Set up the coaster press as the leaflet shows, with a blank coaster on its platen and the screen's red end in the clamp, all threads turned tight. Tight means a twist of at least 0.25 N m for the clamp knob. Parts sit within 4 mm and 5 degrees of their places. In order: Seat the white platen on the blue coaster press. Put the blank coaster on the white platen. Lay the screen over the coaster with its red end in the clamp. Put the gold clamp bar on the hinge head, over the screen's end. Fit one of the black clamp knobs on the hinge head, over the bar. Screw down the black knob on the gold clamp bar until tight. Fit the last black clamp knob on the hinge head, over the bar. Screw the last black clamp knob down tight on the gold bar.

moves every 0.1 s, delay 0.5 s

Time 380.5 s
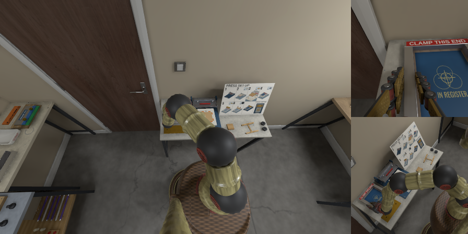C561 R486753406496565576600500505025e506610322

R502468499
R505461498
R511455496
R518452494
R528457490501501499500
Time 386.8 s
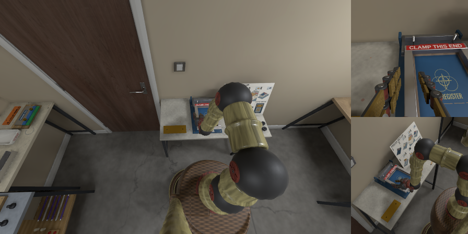C561 R549732384499565576600499503039e550583313

R501489499500500500515
R501490499
R501493499500500500511
R501499499
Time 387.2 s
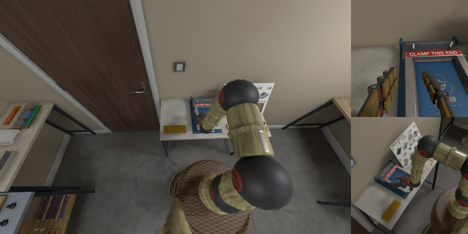C561 R549724384499565576600499503061e550577309

R501504499
hold
R501500499
hold
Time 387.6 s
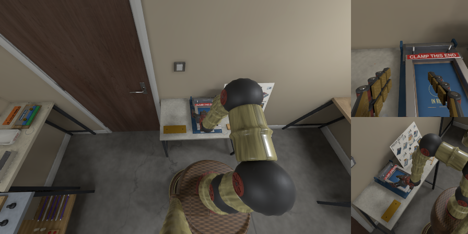C561 R549720384498565576600499503084e550573307

hold
hold
hold
R500499500
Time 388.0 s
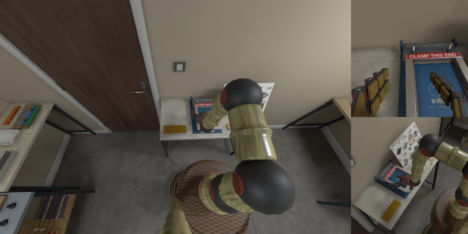C561 R549721384498565576600499503088e550574307

R497501500499498498500
R491505499496494495500
R483510498492489492500
R476514497489484489500
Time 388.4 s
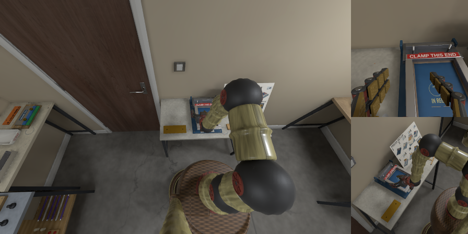C561 R549721384498565576600499503088e550574307

R471517495487480486500
R466517492486476484500
R463517488484472484500
R461516484483469484500
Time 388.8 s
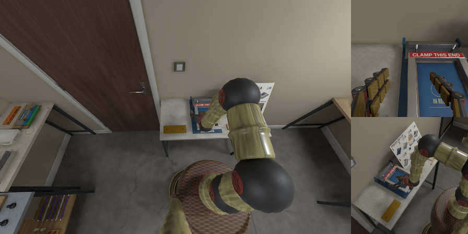C561 R546724384497568573599494509088e549575308

R461513481483467485500
R461509477482466486500
R463505475483466487500e476503504
R467502475484467489500e477504504
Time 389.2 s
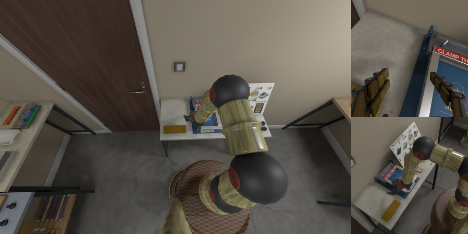C561 R532732382493583556588478543088e542574311

R470500474485470491500e477503506
R475497478487475494500e481503505
R481496481490480496500e485504503
R487496486492485498500
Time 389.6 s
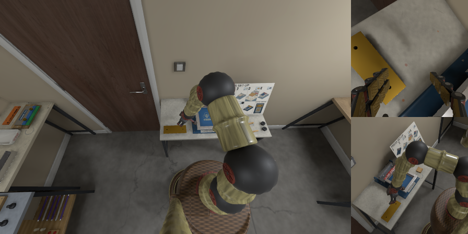C561 R516737373493596528550479584088e533574314

R494496491495491499500
R498497496498496500500
hold
hold
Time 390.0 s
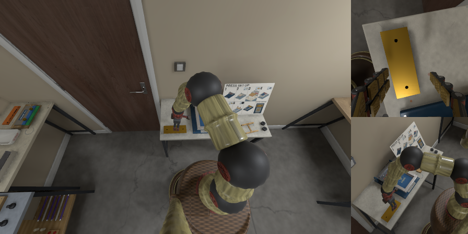C561 R504738364498600506508494599088e524575314

R501508500
R502517501501501500500
R502527501
R501530501500501500500
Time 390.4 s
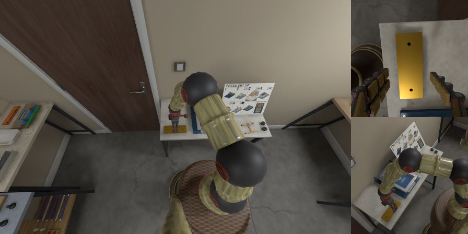C561 R501737361500600500496500600088e521575314

R502526500500501500500
R502517500
R501507499
hold
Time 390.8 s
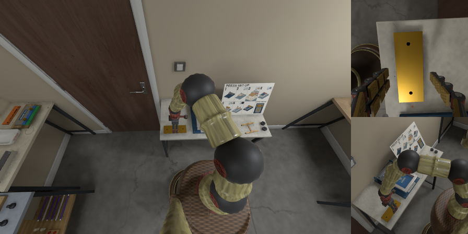C561 R502742362500600500497500600088e520578317

hold
R501498499500500500460
R501498499500500500460
R501498499500500500460
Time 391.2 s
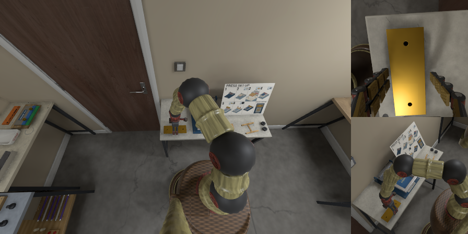C561 R502753361500600500498501600088e519587321

hold
R501499499501500500460
R501498500501500500460
R501498499500500500490
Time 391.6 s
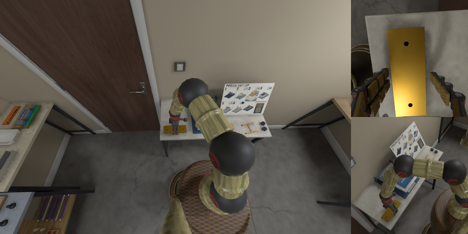C561 R502753362500600500498500600088e518588322

R501499499500500500490
R501499499500500500490
hold
hold
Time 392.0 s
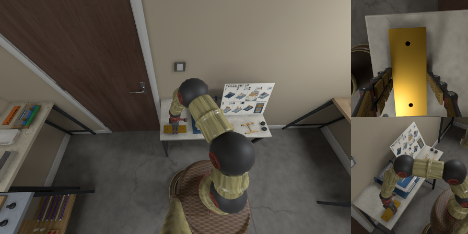C561 R502753362500600500498500600074e518588322

hold
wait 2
R501489499
R502479500
R506467505
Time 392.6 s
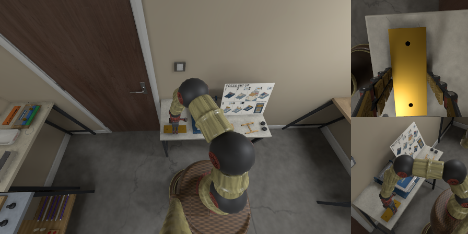C561 R502753362500600500498500600074e518588322

R513460509
R523460519
R531466526
R536473531
R538477533501500500500
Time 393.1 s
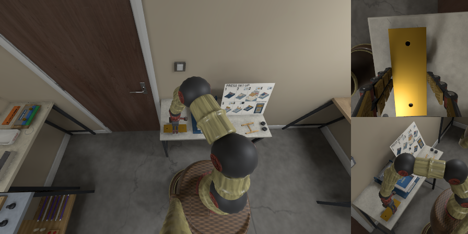C561 R503748362501600500498500600074e519585320

R539482533
R539484533
R540486533
R541487533
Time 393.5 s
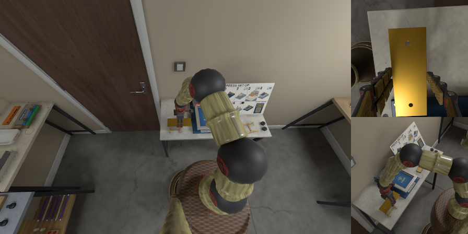C561 R513733371500600500498500600074e527575318

R541489533
R540490534
R540491534
R540493534
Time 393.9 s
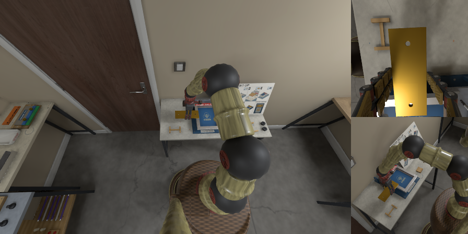C561 R529726386500600500498500600074e538573321

R540495534
R540497533
R537501530
R532505525
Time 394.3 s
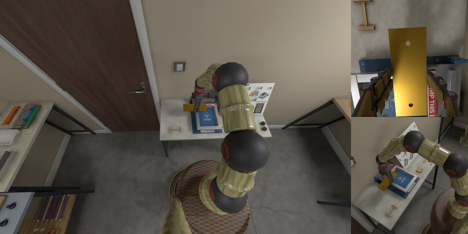C561 R546723401500600500498500600074e547576327

R521509516
R510510508
R502506501
hold
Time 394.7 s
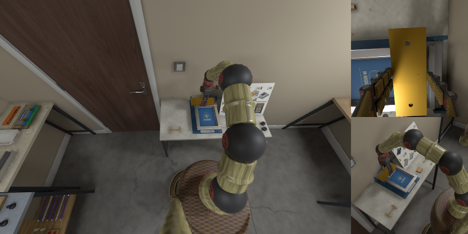C561 R563722415500600499498501600074e556584333

hold
hold
hold
hold
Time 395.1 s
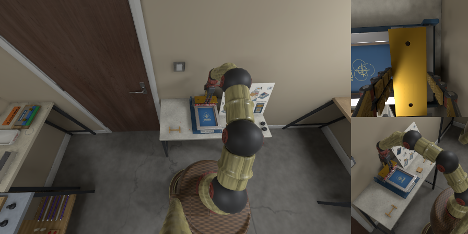C561 R570727421500600500498500600074e560592338

hold
R500497499
hold
hold
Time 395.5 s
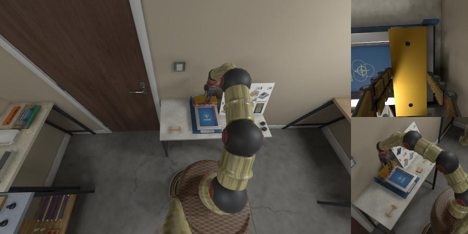C561 R571727422500600500498500600074e561592338

R500499499
R500501500
R500502501500499500500
R500502501
R500502500
R500502499
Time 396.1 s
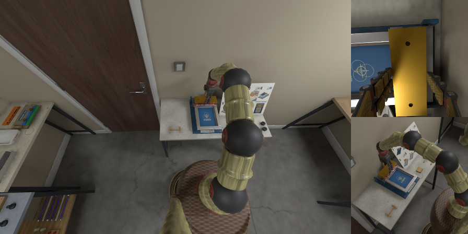C561 R570727422500600500498500600074e561592338

R501502498
R501503498
R500503499
R500503499
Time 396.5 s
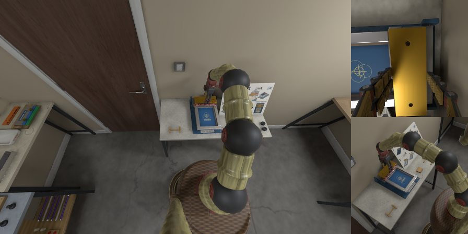C561 R570729423500600500497500600074e561594339

R500503499
R501503499
R501502498
R501502498
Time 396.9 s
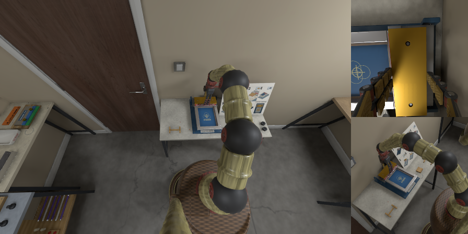C561 R570731423500600500497500600074e561596340

R500502498
hold
hold
R500498499
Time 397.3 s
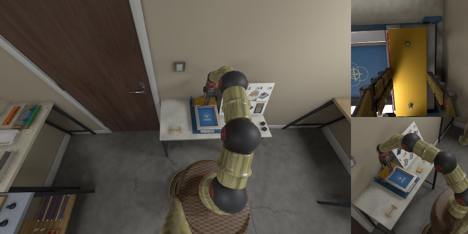C561 R570734423500600500497500600074e561598341

hold
hold
hold
R501498499500500500510
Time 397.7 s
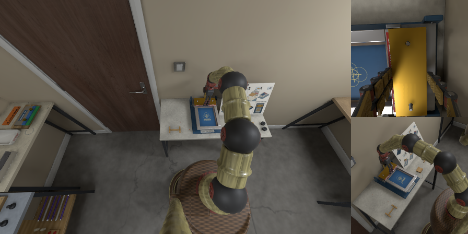C561 R570735423500600500497500600074e561598341

hold
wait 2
R500499498
hold
hold
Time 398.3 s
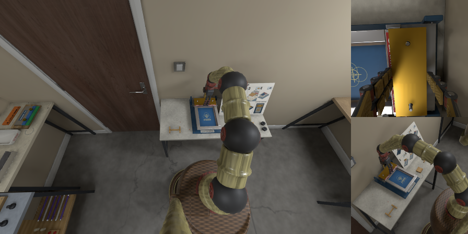C561 R570735423500600500497500600074e561599341

hold
hold
hold
R501497498
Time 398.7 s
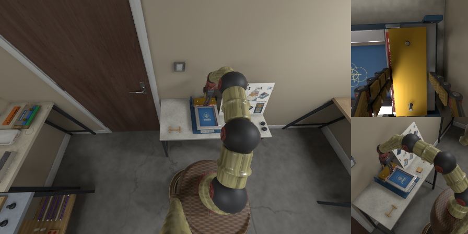C561 R570735423500600500497500600084e561599341

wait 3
R500491496
R502484492500501500500
R511480479500504500500
R522483465500507501497
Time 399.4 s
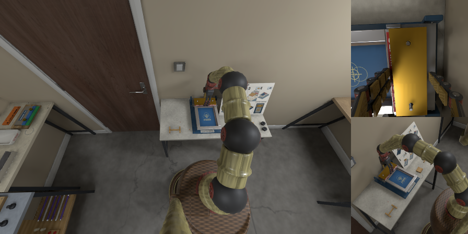C561 R570735423500600500497500600084e561598341

R535487459500510501500
R545491457500513500495
R550496459499514500500
R552498462499514500500
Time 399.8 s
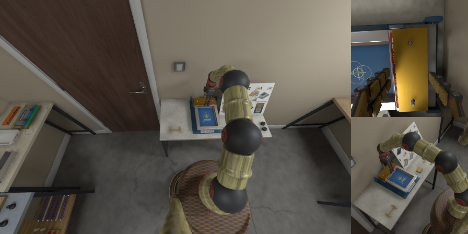C561 R571731420500600500498500600084e561595339

R554500465499514499493
R555501466499514499494
R555502467499514499500
R556503469500514499496
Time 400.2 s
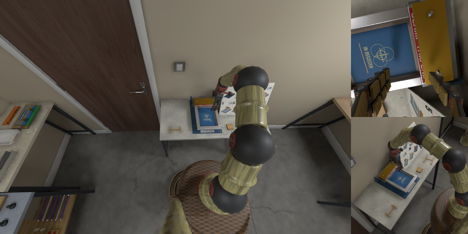C561 R587727403499600501515499599084e568584331

R557503471500514499500
R557503473499515499496
R558504475499515499500
R558505477500515499497
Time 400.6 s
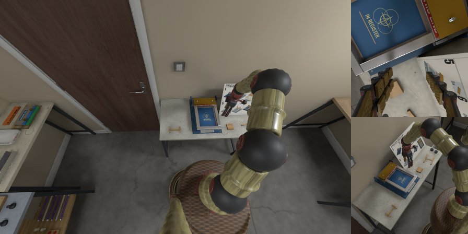C561 R610727388499600500535500594073e581580323

R559506478500515499500
R560505479500515499496
R559506481500516499500
R559508483500516499496
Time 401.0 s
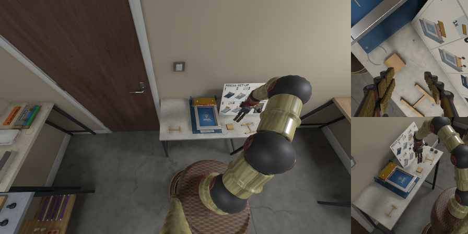C561 R634730377499600500555500584065e594581318

R560510485500516499500
R559512487500517499500
R552514491500516499500
R542515494500514499500
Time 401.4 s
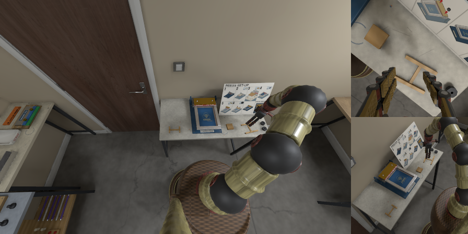C561 R660733367499600500573501569059e609588313

R526515497500510498500
R513513499500506498497
R504506500
hold
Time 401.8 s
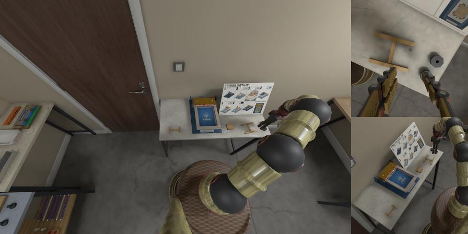C561 R686739361499600500587501549055e623600309

R498498499
hold
R499499499
hold
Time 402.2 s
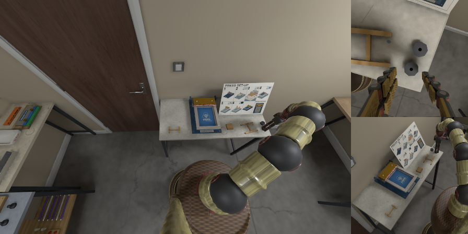C561 R696746360499600500593501537055e629612308

hold
hold
hold
hold
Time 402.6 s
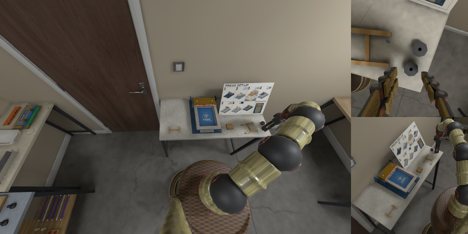C561 R696746360500600500593500537052e630612308

R498497499
R497497499
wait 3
R500503501
R501508503501501500500
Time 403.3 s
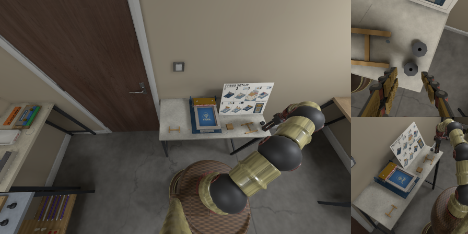C561 R696746360500600500593500537052e630612308

R501513503
R502514503
R500513501500500500500
R499509500
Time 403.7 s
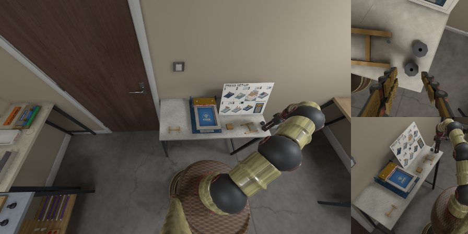C561 R696746360500600500593500537052e629612308

hold
hold
hold
R499498498500500500460
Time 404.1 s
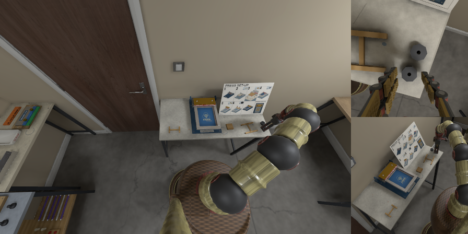C561 R697751362500600500593500536052e631618310

R499499499500500500460
R499498499500500500460
hold
hold
